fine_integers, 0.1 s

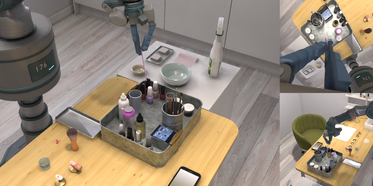R 631 51 329, 17 -3 -98, -79 -61 -12, 1. Camera 1199 -793 972, -44 64 -63, 83 55 -1
63136,5076,32904,-27607,13736,-2645,148

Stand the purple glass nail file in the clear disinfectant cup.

58946,5076,31229,-27503,13654,-2634,0
